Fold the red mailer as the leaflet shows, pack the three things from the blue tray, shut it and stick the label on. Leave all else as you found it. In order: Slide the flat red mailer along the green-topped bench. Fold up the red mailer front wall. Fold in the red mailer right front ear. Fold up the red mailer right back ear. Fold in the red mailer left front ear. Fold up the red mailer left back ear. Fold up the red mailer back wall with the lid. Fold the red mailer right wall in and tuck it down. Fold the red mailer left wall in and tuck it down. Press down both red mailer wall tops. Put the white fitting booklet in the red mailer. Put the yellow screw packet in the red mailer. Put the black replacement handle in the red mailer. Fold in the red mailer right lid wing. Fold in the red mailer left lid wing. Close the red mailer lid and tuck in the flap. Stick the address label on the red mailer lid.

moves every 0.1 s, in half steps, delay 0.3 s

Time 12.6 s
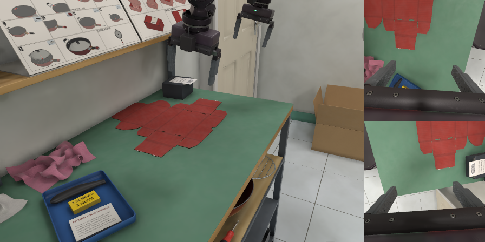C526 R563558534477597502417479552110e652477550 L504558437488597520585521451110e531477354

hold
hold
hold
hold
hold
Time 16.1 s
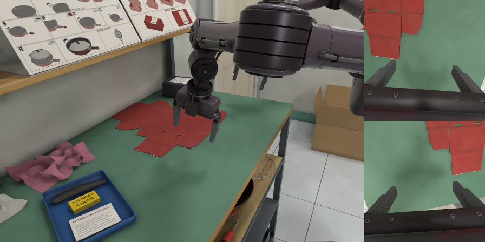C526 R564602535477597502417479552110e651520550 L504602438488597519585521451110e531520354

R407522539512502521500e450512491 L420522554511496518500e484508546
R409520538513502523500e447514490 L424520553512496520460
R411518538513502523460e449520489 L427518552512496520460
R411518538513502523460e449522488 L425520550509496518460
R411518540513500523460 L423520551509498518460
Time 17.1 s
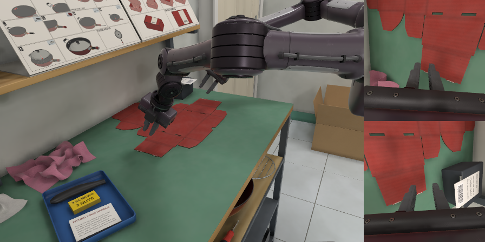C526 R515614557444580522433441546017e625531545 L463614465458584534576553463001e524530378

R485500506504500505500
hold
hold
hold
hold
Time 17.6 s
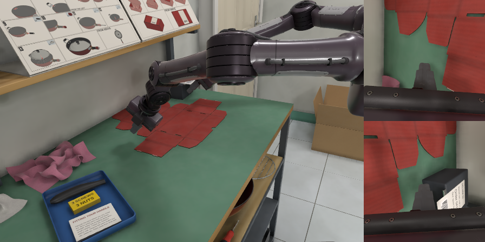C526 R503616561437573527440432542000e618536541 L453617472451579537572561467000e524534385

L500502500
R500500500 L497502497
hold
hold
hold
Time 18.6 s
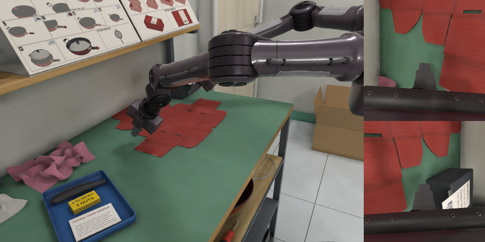C526 R505623561441577525436437544000e616538539 L454624471454582536574557464000e524537388

R530504481491498482500 L532510481491502484500
R537504477488498479500 L539510476488502480500
R540504478488498479500 L543510475486502479500
R538504479488498480500 L541510476486504479500
R536504479488498480500 L539510476488504479500
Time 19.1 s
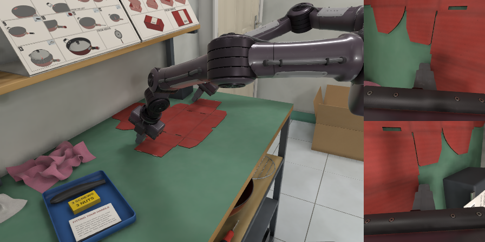C526 R509627559449584520430446547000e614538539 L457627470462586533578549461000e524537390

R536504479488498480500 L539510476488502479500
R538504479488498480500 L544510473486502479500
R541504476488498479500 L561510464485504475500
R542504473488498479500 L576510453484504471500
R544504473488498479500 L583510449488502479500e498488478
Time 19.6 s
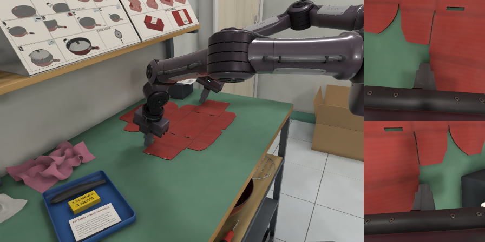C526 R518627554464593510421464550000e613535538 L465627465478594525584531455000e525535391

R548504472488498479500 L587510446493502490500e496486449
R562504464492500486500 L589508446e498494434
R576504453e552490535 L585508447
R586504451 L580508452
R584504453 L577508455497502497500
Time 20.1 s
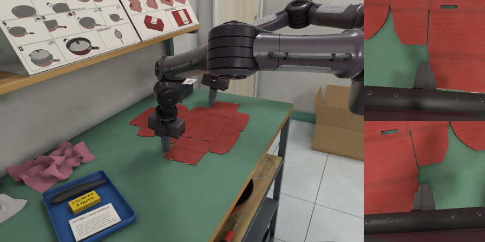C526 R530628546482598499416485552000e614533538 L485627453492598517586516451000e524530379

R577504455498502499500 L566508461
R570504459 L555508466
R562504464 L537508477
R551498469 L520502488
R529464484e513480502 L507470496e500480508
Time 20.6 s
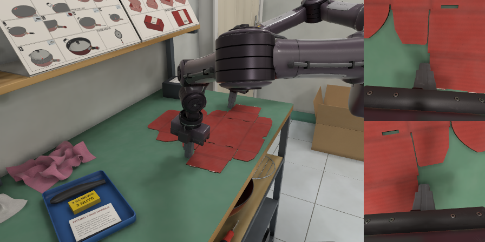C526 R550628535481598499416485553000e632531548 L502627444492598517585516450000e526531365

R504432499e501466498 L498436501e503468503
R494444502 L495444504
hold
R498498501 L500498500
hold
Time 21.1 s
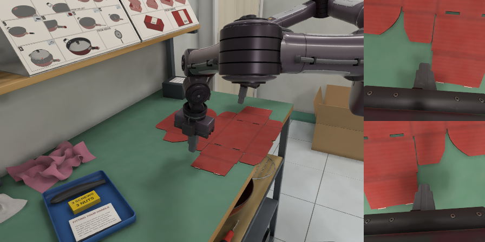C526 R557619531482598499416486553000e637527549 L503619443493598516585515450000e527527364

R502498499
hold
R503496497 L503496497
R503496497 L503496497
hold
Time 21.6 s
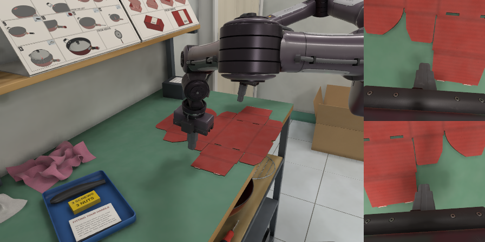C526 R556618531483598498416486553000e637526549 L503618443493598516585514450000e527526364

R502498499
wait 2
B497501500
B486502500
B472504500
B462505501
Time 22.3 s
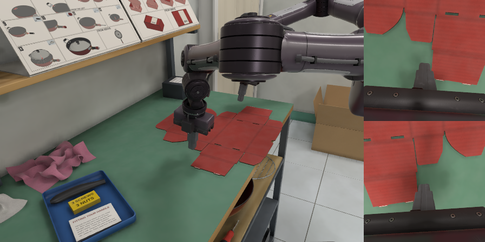C526 R556618531483598498416486553000e637526549 L503618443493598516585514450000e527526364

L510492493 B462505501
B472503500
hold
hold
hold
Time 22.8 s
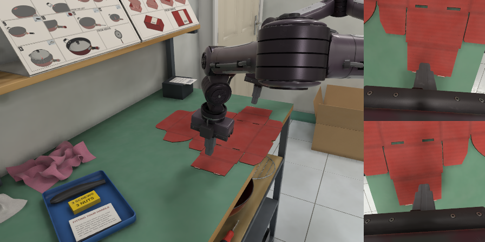C526 R572616518482598499416485552000e651526538 L518617430493598517585515450000e541526352

hold
hold
hold
hold
hold
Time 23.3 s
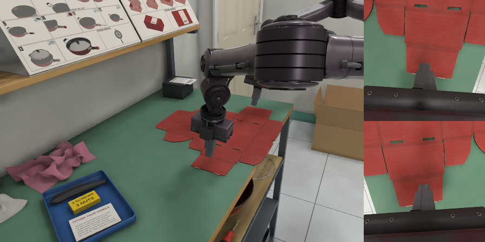C526 R569618521483599498416487553000e650526538 L515619433494599516586513450000e540526353

hold
hold
R519498457509500508500 L523498537503500495500
R535498417519502515500 L545496577507502490500
R541500403522502519500 L551496592509502487500
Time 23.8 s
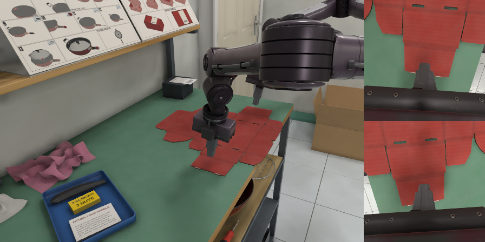C526 R570618520483598498416486553000e651526538 L516618432493598516586514450000e541526353

R537502404520500519500 L549498592508502485500
R535502405520500519500e447496482 L547500593506502486500e495506576
R533504403519502517500e414494466 L547500593509502487500e500504575
R523508398516500514500e379486441 L547498591509502487500e504514572
R514516394511500509500e362470410 L545500587509500487500e506522571
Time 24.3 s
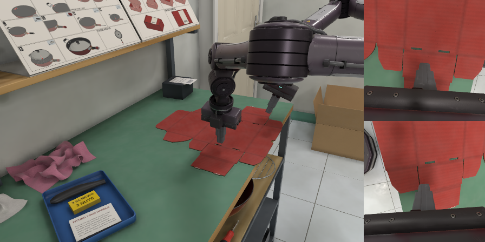C526 R580618496467593516421463549000e647526537 L529618456506597523586507449000e538528370

R502522396e365464382 L540516576507500488500e510526564
R495528402e393478385 L534532561506502490500
R495518439e442498429 L522524535
R500506479e483504478 L510508512502500499500
hold
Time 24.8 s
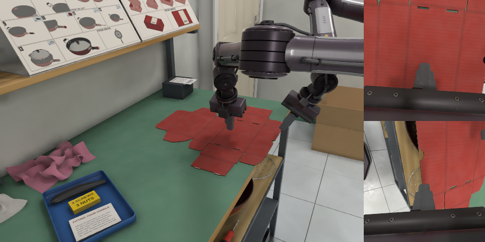C526 R582623468460588524424453545000e614520511 L539622478517594528586500448000e540534388

hold
hold
hold
L499498498
R502500501 L499498498
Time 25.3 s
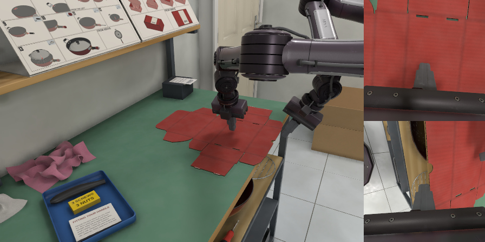C526 R582624466460588524424453546000e611520508 L540623480518594529586500448000e540534389

hold
hold
R501498498
hold
R502510499 L502504499
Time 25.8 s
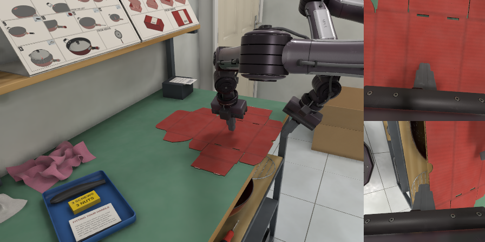C526 R582624466460588524424453546000e612520509 L540623480518594529586500448000e540534389

R502532499 L502512499
R493540506 L504516499
R480532516 L502516499
R477516515 L502516499
R490504507 L502514499
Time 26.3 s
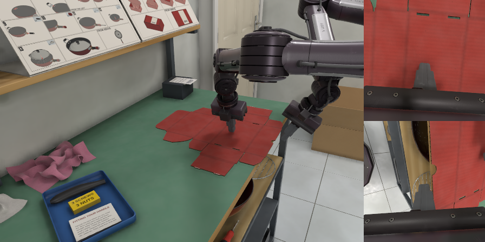C526 R581629466460589524424453546000e611523508 L540625480518594529586500448000e540535389

R499492502 L504516499
R499478502
R493466504
R489456505499500502500e518466512
R484450509493500504500e532464524
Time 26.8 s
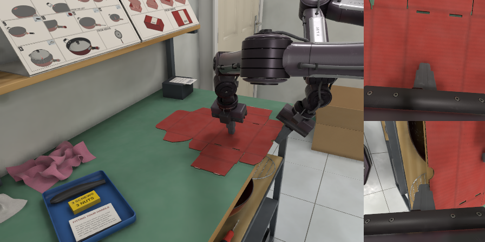C526 R578631468460588524424453545000e612525510 L540626480517594530586501448000e540537389

R477450513487500506500e547472543
R470454519481500505500e564478559
R465460524474498505500
R459468530470498504500
R458478535468498503500 L505516496
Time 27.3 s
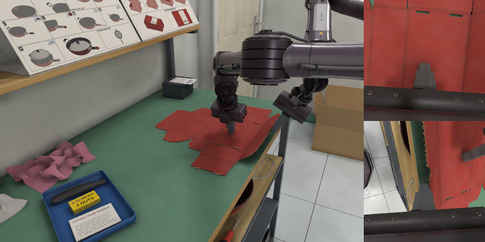C526 R574620471458589518425455549000e618518516 L540626480517594530586500449000e540537390

R459490539469496500500
R460502543470494496500
R464514543474494491500 L507516494498500499500
R470524542482494487500e501516504
R477532536488494487500e484514496
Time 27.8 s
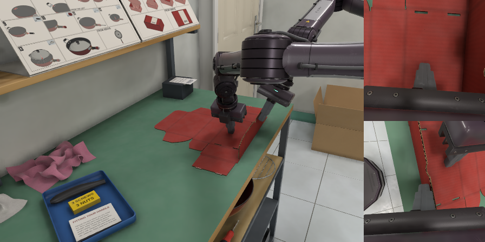C526 R562615480459590488423472557000e641521534 L540626480517594530586501449000e540537389

R483536528492494488500e477518494
R488540524495496489500e472516489
R490550524497498490500
R492554523500500492500
R497502503500500500510 L497504503500500500500
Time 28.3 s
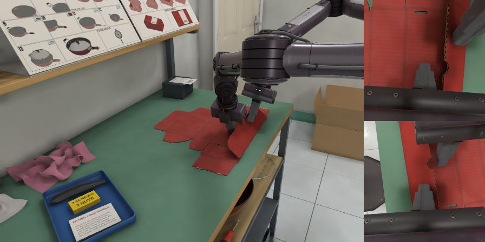C526 R557620485469591473417488554000e640524534 L540626480517594531586502449000e540537389

R499500502502502501505
L497504503
hold
R502506499
hold
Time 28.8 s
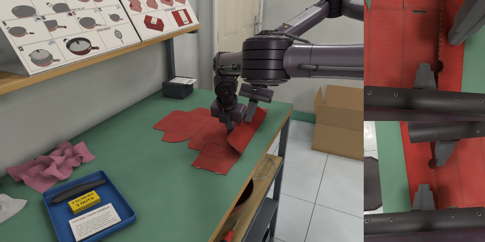C526 R555620486471591471416490553002e639525533 L539626481516594531586502449000e540537389

L497500503498496499500
L490494509497492497500
L489494512499494496500
L497498505499498498500
L501504498
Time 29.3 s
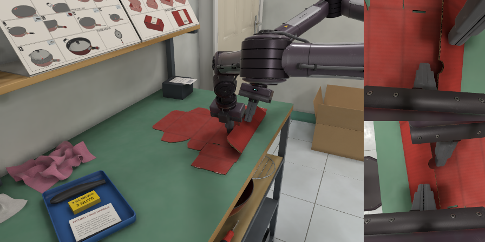C526 R555620487470591471416490553000e639525533 L538626482516594530588500452000e540537391

L503510497
L501514498
L501518498
R502510506504498501500 L501520498
R502512514509498502500
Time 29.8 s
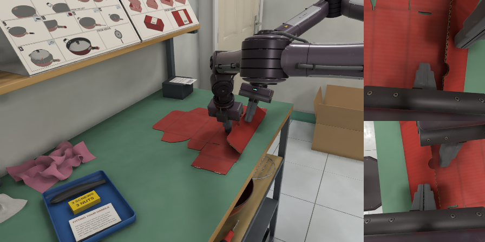C526 R555620487470591471416489553000e639525533 L537626482517594530588500452000e541537392

R499518519506498498500
R496526524502498493500
R494532524500500492500
R495538520500500492500
R495544520
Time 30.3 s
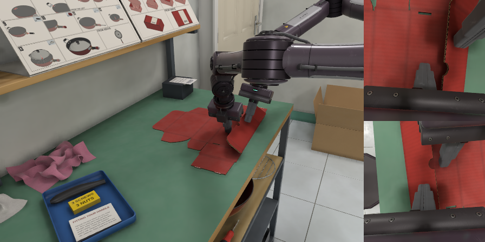C526 R555621487470591473415487551000e638525533 L537626483517594531588500452000e541538392

R495548520502502493500
R497546520
R501540518
hold
hold
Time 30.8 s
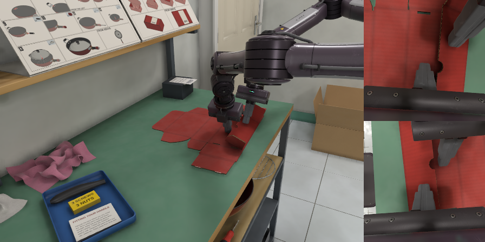C526 R553623488474592470413492549000e635527531 L537626482516594531588501453000e541538392

hold
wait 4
R509508516502516491500e497492497
R518486513500530485500
R538466508503534480500
R553454495503534480500
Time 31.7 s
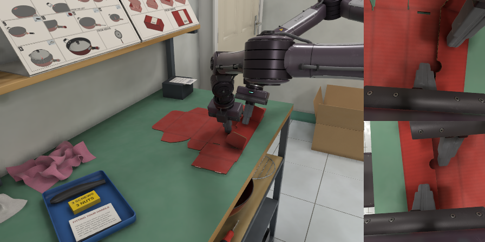C526 R553623488474592470414492550000e635526531 L537626482516594531588501453000e541538392

R554466491504528484500
R548486493505520488500
R544494494505516488500
R546498495505518488500
R556510501504524486500e514498506
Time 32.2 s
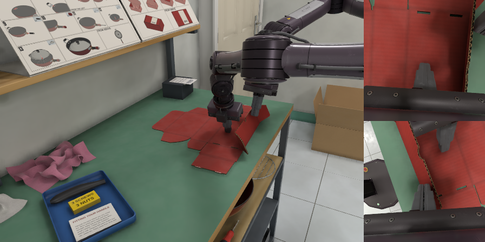C526 R563615489480595477430502571000e640521533 L537626483517594530588500452000e541538392

R563526509504532484500e514504506
R545542527502534485500e508514506
R520550542499534488500
R503534549497536490500
R498516552496538493500
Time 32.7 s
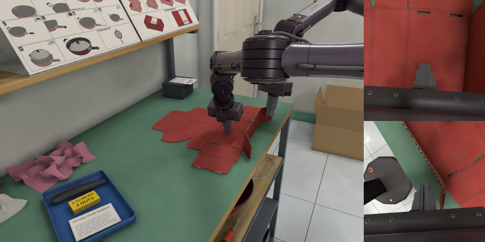C526 R578618489488598485451507587000e645522535 L537626483517594530588500452000e541538392

R481506551496538495500
R465504545496538495500
R453504532496536495500
R446504515496536495500
R444504493496538495500e445506476
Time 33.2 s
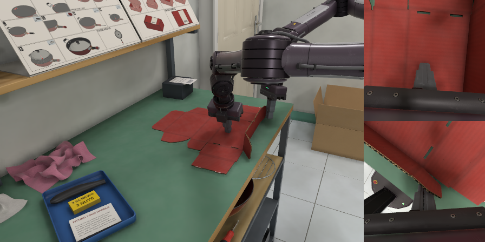C526 R578624502491599486481512597000e647525537 L537626483517594530588500452000e541537392

R443504477496538495500e445506474
R454502463499538496500e454514478
R470502454499538496500
R488502449496536495500
R501502452496532495500
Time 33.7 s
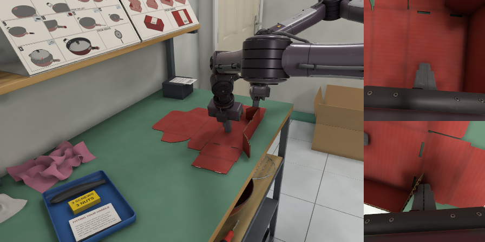C526 R563626503491599486521516597000e634529531 L537626483517594530588500452000e541537392

R509502460498520499500
R513500471
R511500487
R505500496
R496496516
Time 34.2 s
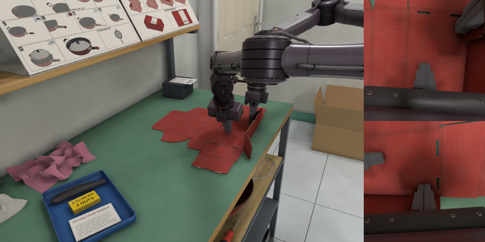C526 R561626491491599486546517587000e631532530 L537626483517594530588500452000e541537392

R489492536
R496488553499500498500
R507486560e520484511
R497486578e512482505
R481492593
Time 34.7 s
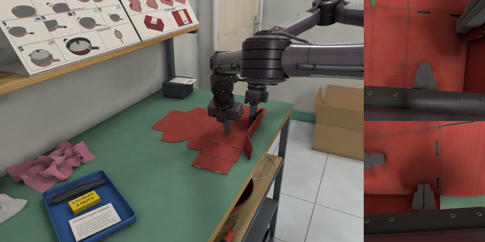C526 R560624496491599486546517587000e632531530 L537626483517594531588500452000e541537392

R465502595505500496500
R455512590510500493500
R449518577516500489500
R449522569518500489500e408514424
R459516547512500492500
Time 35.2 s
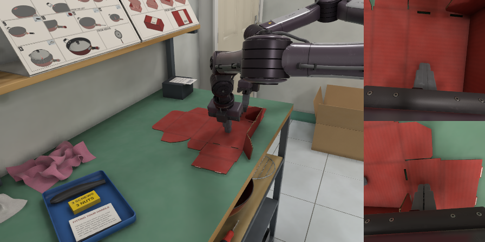C526 R555623519493599488546514588000e628529528 L537626483517594530588500452000e541537392

R481504520508500498500
R499502502
hold
hold
hold
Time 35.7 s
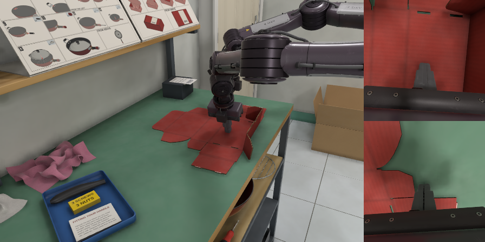C526 R546627531500600498547502588000e615532516 L537626483517594531588500452000e541537392

hold
R502502499
hold
hold
R500502500
R498512499500498500500
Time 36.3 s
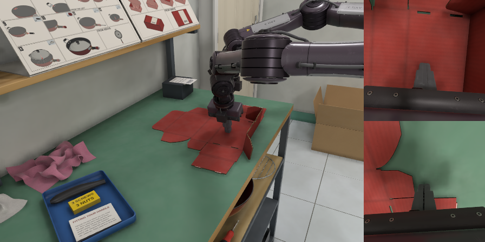C526 R546627531499600498547502588000e615532516 L537626483517594530588500452000e541537392

R495518495
R496514493
R493512490
R491512482
R487510475
R487510475
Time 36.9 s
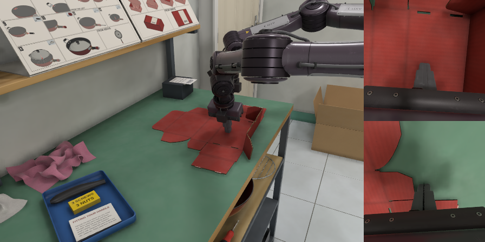C526 R545628531499600499546501589001e614533515 L537626483516594531588500452000e541537392

R495510489496500501500
R495504491486498508500
R495496491475498513500
R494486487467498516500
R494474485466500518500
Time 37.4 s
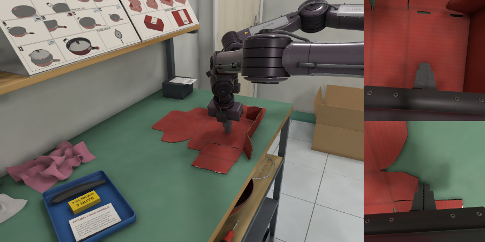C526 R544628529500600499547501589000e612534513 L537626483516594530588500452000e541537392

R490466478468500519500
R487464468471498516500
R480468458482498509500
R475476449496498501500
R470488440505498496500
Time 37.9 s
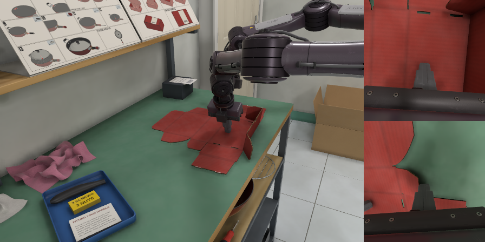C526 R543623528485595472544532584000e622534523 L537626483517594530588500453000e541537392

R469506436511498495500
R473512447513500494500
R479518454509500495500e467502464
R483530461507500496500
R487536470
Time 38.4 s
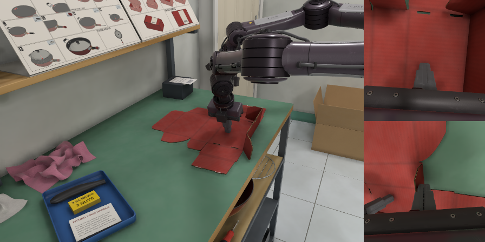C526 R537618516486595472543532584000e618532520 L537626483517594531588500452000e541537392

R490540480
R495538489499500502500
R498524494
R501520496
R502500499
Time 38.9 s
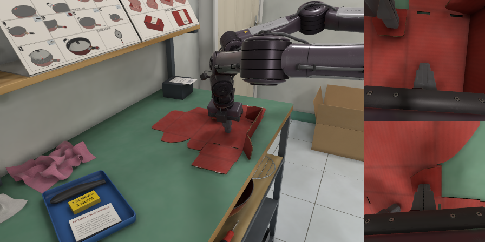C526 R532626507488597477545526586000e612536512 L537626483517594531588500452000e541538392

R506476507501500498500
R514454521505500496500
R521446536507500496500
R524450541507500496500
R521458538507500496500
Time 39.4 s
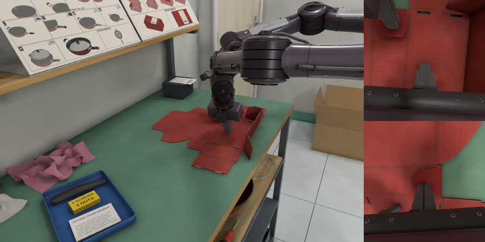C526 R532623508489597478545525586000e613533514 L537626483517594531588500452000e541538392

R515474523
R506492507
hold
hold
hold
